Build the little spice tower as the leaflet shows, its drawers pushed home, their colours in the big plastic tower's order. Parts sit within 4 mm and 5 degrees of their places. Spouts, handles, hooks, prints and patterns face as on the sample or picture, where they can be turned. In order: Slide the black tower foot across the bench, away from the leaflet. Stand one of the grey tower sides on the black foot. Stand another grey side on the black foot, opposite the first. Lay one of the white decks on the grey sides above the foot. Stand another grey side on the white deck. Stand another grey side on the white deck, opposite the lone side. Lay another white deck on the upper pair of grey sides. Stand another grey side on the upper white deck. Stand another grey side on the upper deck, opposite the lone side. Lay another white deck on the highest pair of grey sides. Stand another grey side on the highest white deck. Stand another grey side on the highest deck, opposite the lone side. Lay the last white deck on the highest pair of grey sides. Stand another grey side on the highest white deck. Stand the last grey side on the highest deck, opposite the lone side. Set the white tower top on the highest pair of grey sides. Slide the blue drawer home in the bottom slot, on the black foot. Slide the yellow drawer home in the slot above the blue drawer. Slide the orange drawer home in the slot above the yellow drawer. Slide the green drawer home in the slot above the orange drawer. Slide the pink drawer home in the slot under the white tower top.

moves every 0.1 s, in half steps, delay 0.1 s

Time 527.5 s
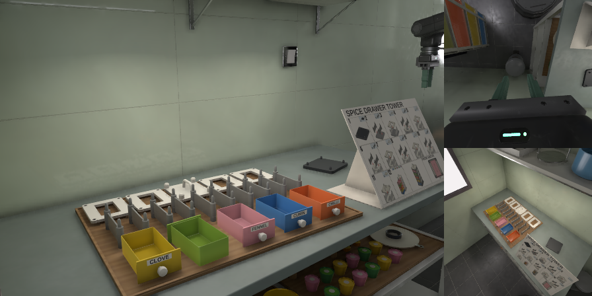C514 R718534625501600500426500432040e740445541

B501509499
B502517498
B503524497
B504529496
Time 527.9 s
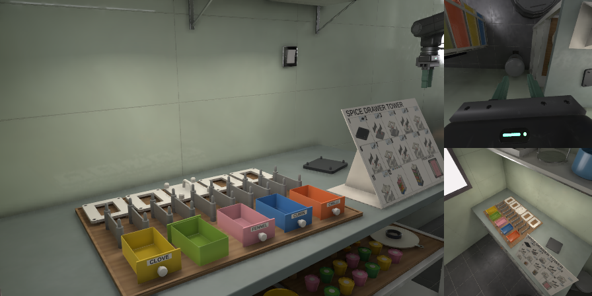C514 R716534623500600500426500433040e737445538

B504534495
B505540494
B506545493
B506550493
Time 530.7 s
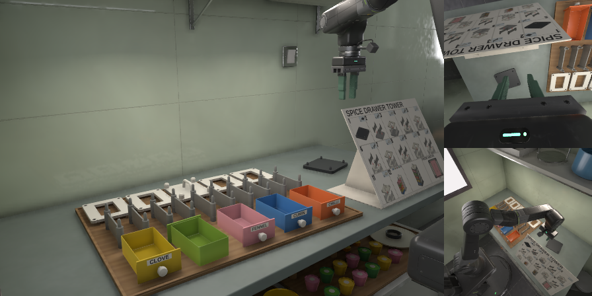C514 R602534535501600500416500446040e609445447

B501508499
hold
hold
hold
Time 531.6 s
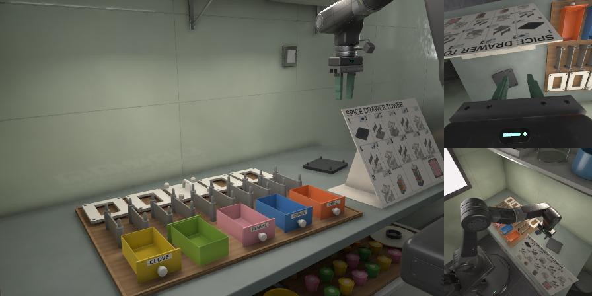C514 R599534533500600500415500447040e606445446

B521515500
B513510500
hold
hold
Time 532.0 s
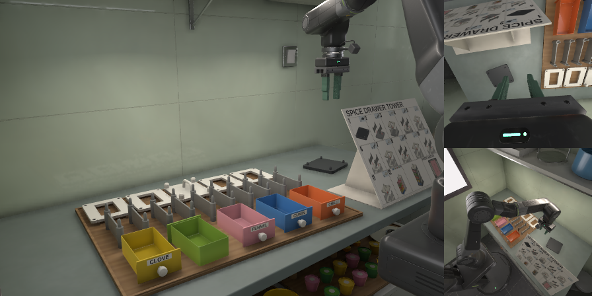C514 R589534536501600500415500447040e597445449

hold
hold
hold
hold
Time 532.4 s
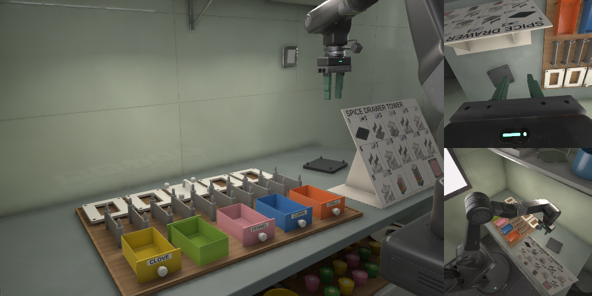C514 R591534536500600500415500447040e597445448

hold
hold
E512502
E538506
E569510
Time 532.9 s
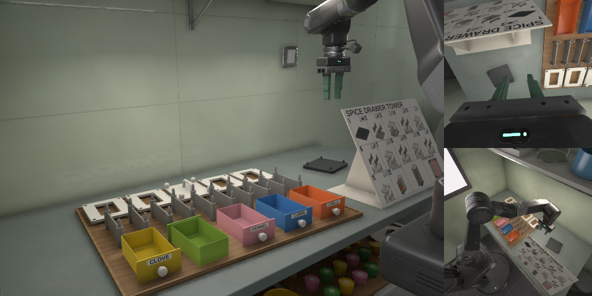C514 R591534536500600500415500447040e597445448

E590513
E591514
E571511
hold
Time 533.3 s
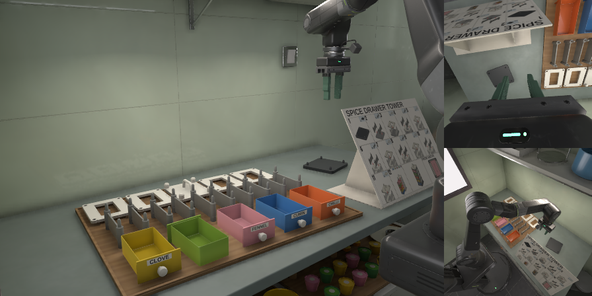C514 R591534536500600500415500447040e597445448

hold
hold
hold
hold
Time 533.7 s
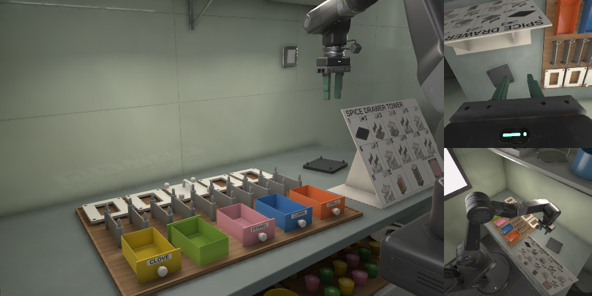C514 R591534536500600500415500447040e597445448

hold
hold
R485476489
R467458477
R440472461
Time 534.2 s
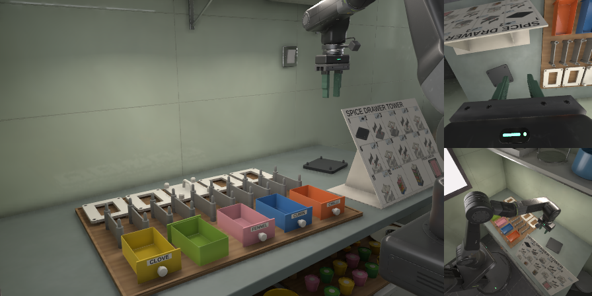C514 R589530535500600500415500447040e597444447

R419502449
R416534447
R423558451
R432572456
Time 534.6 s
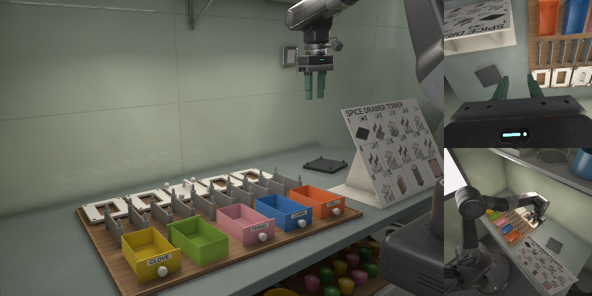C514 R572534524501600500415501447040e592441441

R438578459501502501500
R443584461
R448588465
R454590471
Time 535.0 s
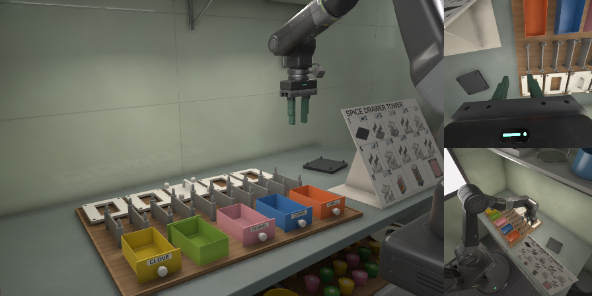C514 R558552516501600500415501448040e584444441

R464586475
R478570482
R491548492
R497522497
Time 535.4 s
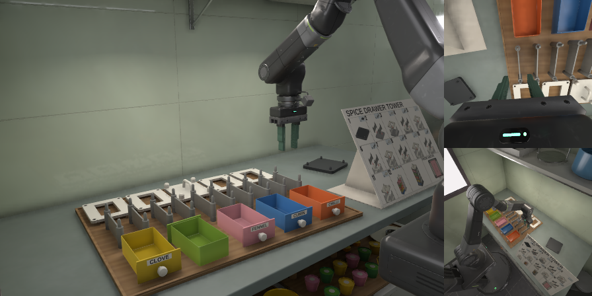C514 R551570512501600500415501448040e576449446

R501506499
R501498499
hold
hold
hold
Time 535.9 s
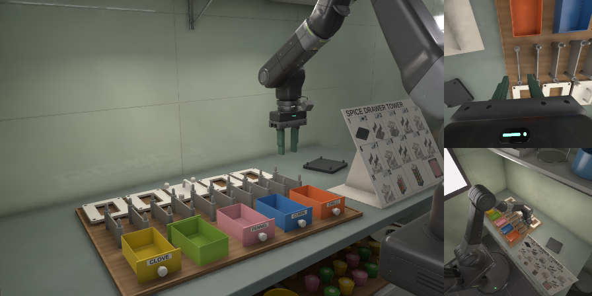C514 R551571512500600500415500448040e575451447

hold
R503498500
hold
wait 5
R500524497
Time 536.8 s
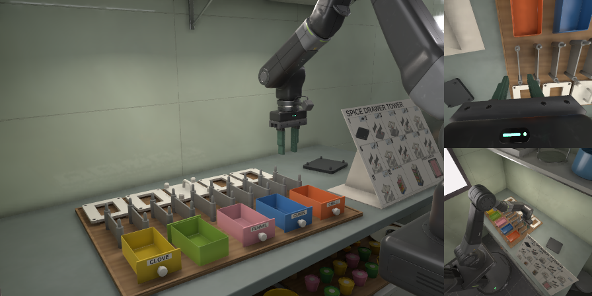C514 R551571512500600500415500448040e575451447

R498548496
R498562496
R500566497
R501566499
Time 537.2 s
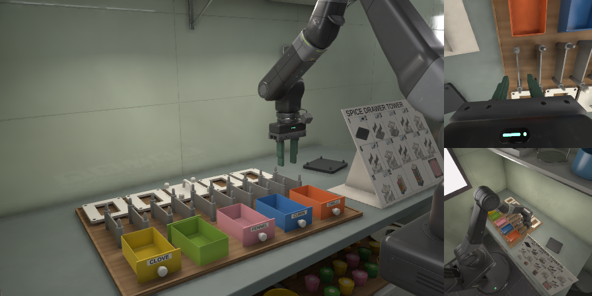C514 R551582511500600500415500448040e572455451

R501562499
R501554499
R500542497
R500522497
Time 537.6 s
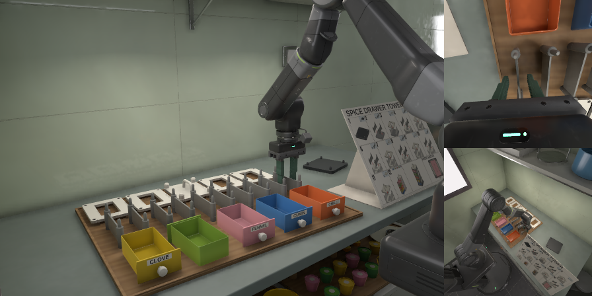C514 R551596511500600500415500448040e568462457

hold
hold
R501496499499502501460
hold
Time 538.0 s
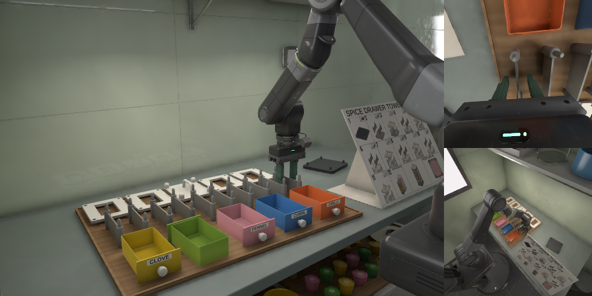C514 R551598511500600500415500448040e567464458

R501498499500500500500
hold
hold
hold
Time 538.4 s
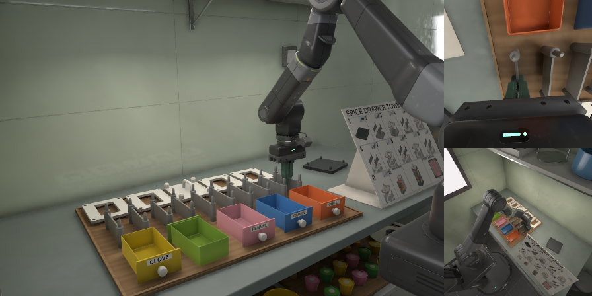C514 R551597511500600500415500448003e567464458

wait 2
R501470501
R506440505500502500500
R525432526500508500500
R546440551500518500500
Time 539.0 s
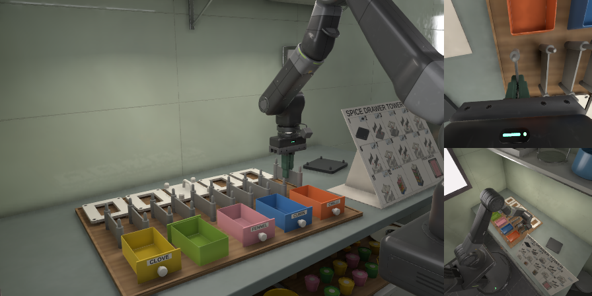C514 R552589513500600500414500449003e569460456

R555456564500528500500
R558474564500536500500
R556488560500538500500
R553494557501538499500
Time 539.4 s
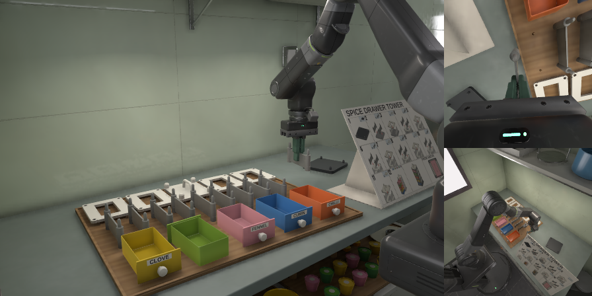C514 R564581527500600499404499470003e578459459

R550498555501538499500
R549500550500536500500
R547502549500536500500
R547504546501538499500
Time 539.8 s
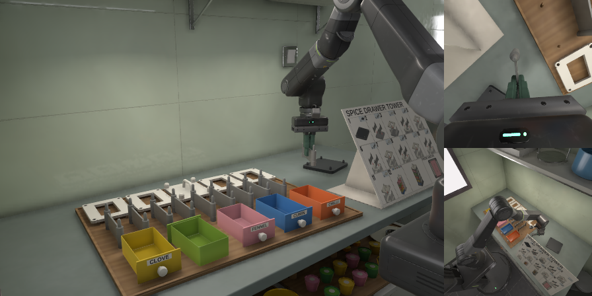C514 R575581539500600499400500499003e584463467

R548504545503538500500
R551504545501538501500
R553504543500538500500
R555506543500536500500
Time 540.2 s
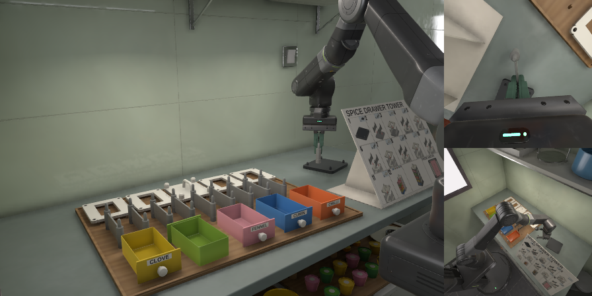C514 R586582549499600500404500528003e589469473

R557506544501536499500
R560506547501538499500
R560504550500536500500
R560504550501534501500
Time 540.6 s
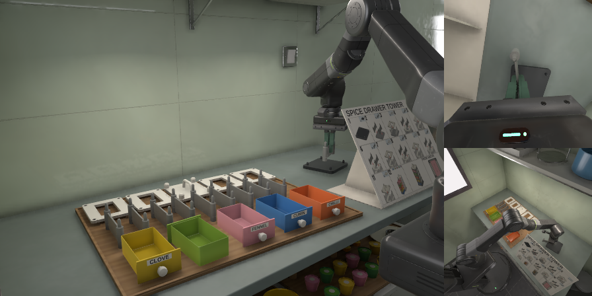C514 R599584560500600500416500554003e596476480

R550504543501526499500
R535502530501516499500
R518500513500508500500
R506498503
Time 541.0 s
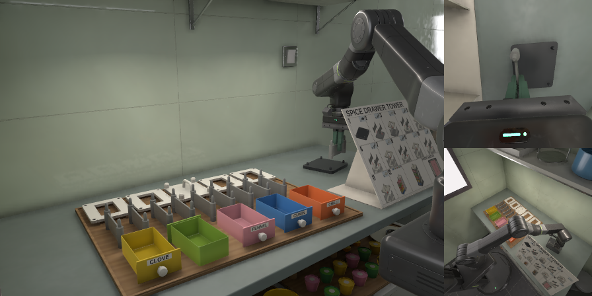C514 R609585569500600500427500568003e602484486

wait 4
R498498496
hold
hold
hold
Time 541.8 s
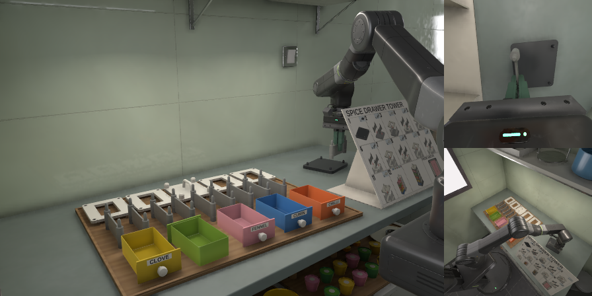C514 R609585569500600499427500568003e602485486

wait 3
R500514497
R500530497
R500536497
R500530497
R500524497
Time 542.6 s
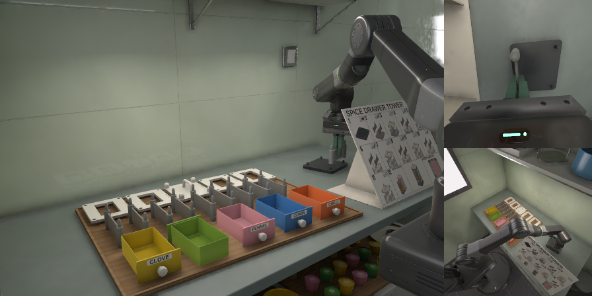C514 R609591569500600499427500568003e602488488

R500520497
R500520497
R500526497
R500522497500500500500
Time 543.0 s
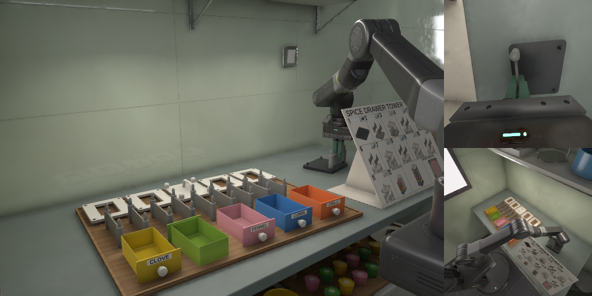C514 R609595569500600500427500568004e602490489

hold
R501508496
R501504496
R501502496
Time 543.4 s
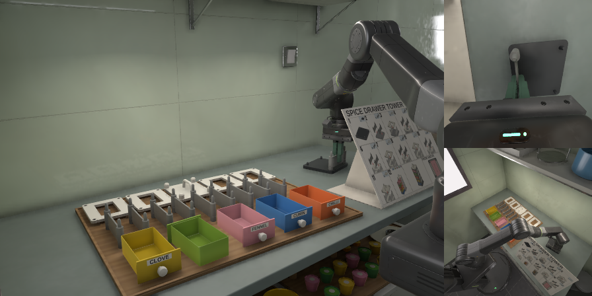C514 R609596569500600500427500568003e602491489

hold
hold
R500502497500500500537
R500500497
R500498497
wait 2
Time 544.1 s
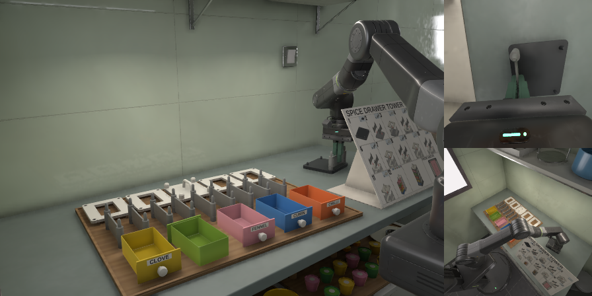C514 R609596569500600500427500568009e602491489

hold
R500496497
hold
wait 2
R500470497
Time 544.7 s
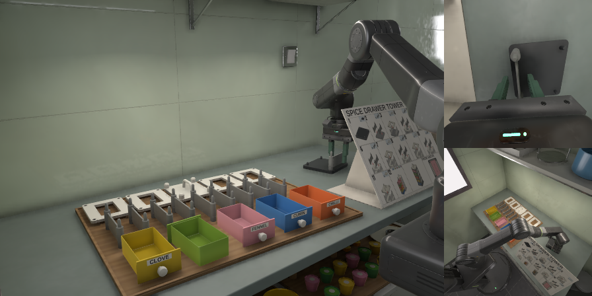C514 R609596569500600500427500568040e602490489

R500442497
R497418494
R491408489
R471412470501492499500
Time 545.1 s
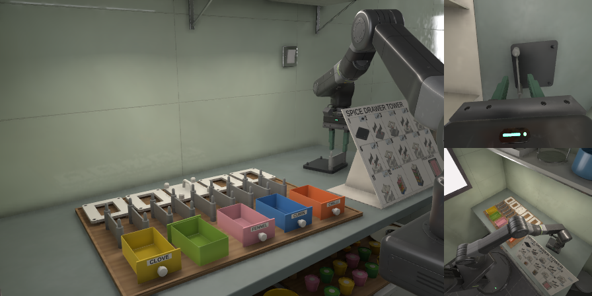C514 R609583568500600500427500568040e602484486

R448430450501484499500
R434448439503474497500
R432464435504468496500
R432476435506466497500
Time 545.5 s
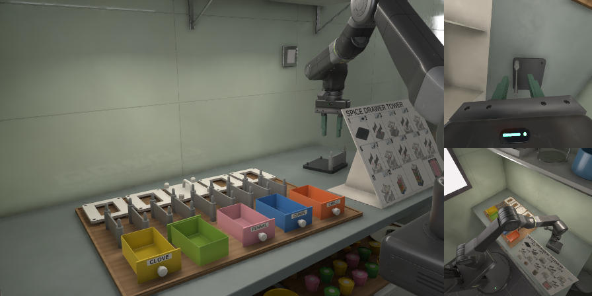C514 R597569558501600502417500556040e597469475

R434484436504466498500
R437490439504466498500
R438494443504466498500
R440494444504466498500
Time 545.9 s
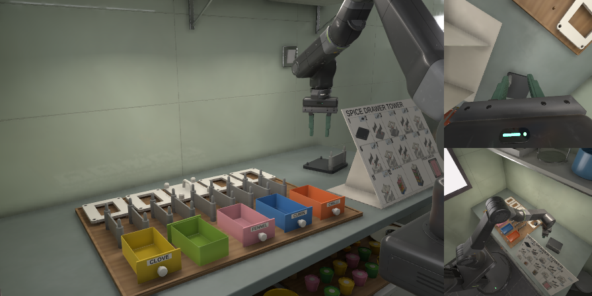C514 R583566544502600507406500533040e590458464

R440496444504466498500
R440498444506466500500
R440500444506464500500
R441502443506464500500
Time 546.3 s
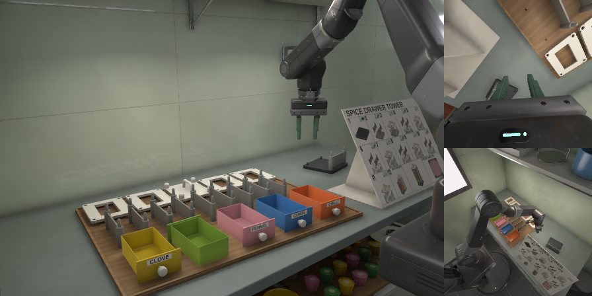C514 R569566533501599511400500507040e585452455

R440504444506466500500
R438506443506466503500
R437510442506466503500
R435514440504466501500
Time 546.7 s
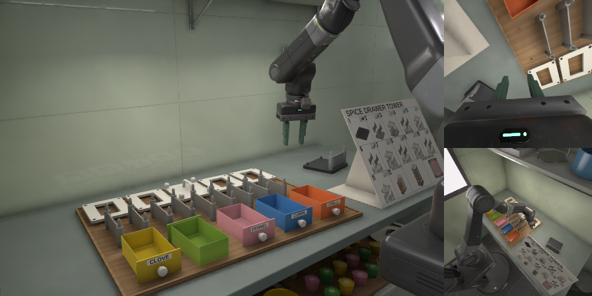C514 R555567520497599515402500479040e580448446

R432520438504466501500
R435532440506468503500
R444542448504472504500
R466544466501480501500
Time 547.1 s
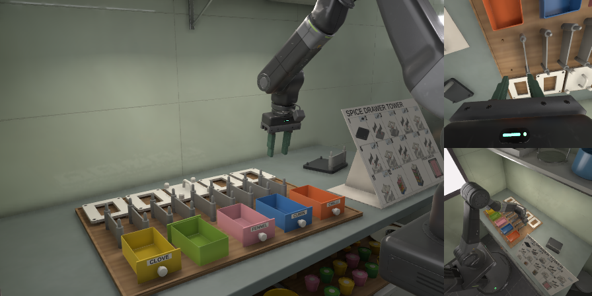C514 R541573507492598518410500456040e573447440

R485536484501486501500
R495520493
hold
hold
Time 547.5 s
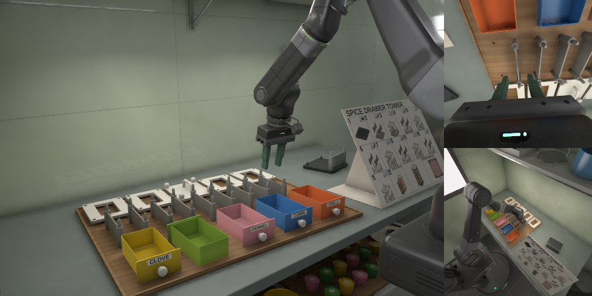C514 R537580504489598518415500448040e568450441

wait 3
R501498501
hold
R503500500
hold
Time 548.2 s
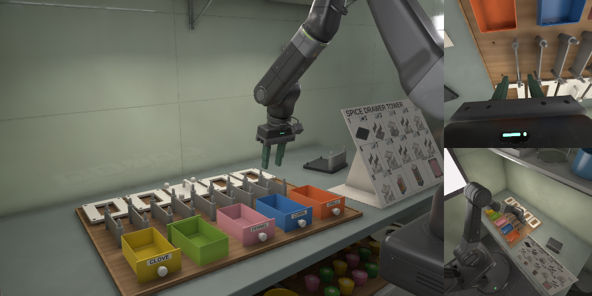C514 R537580504489598518414500448040e569450441

hold
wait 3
R501520499
R500544497
R501558499
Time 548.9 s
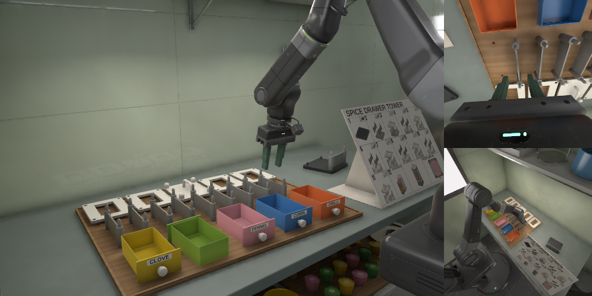C514 R537582504489598518414500448040e568451442

R501560499
R501552499
R501540499
R501520499
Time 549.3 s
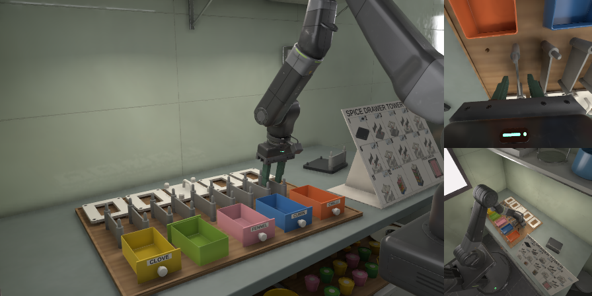C514 R537594504489598518414500448040e562459448

hold
hold
R501500499500500500460
hold
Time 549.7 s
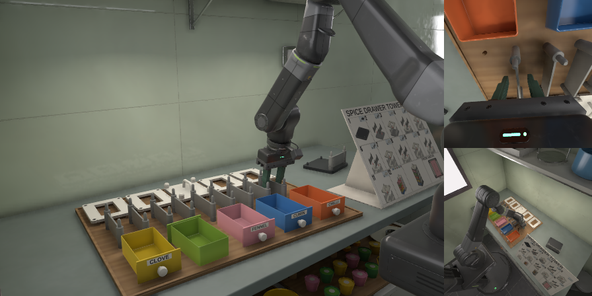C514 R537597504489598518414500448040e561460450

hold
hold
hold
hold
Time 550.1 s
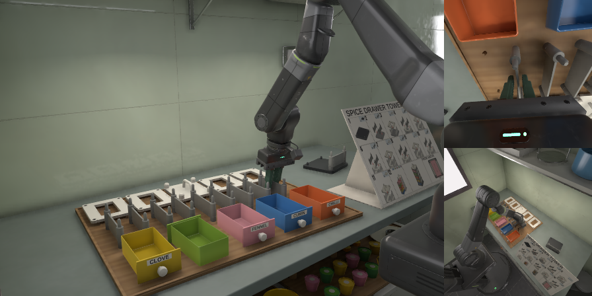C514 R537597504489598518414500448007e561461450

hold
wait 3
R501472499
R504444504
R519430526500506500500
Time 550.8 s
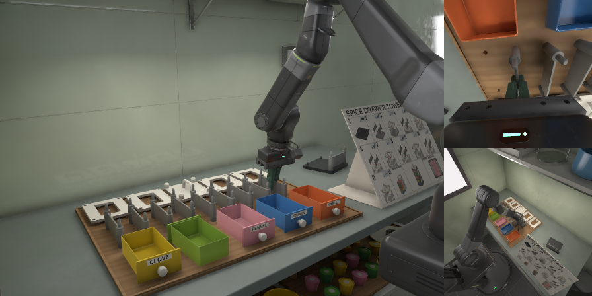C514 R537595504489598518414500448003e562459449

R535430551500514500500
R548442569500522500500
R554456577500530500500
R555468578500534500500
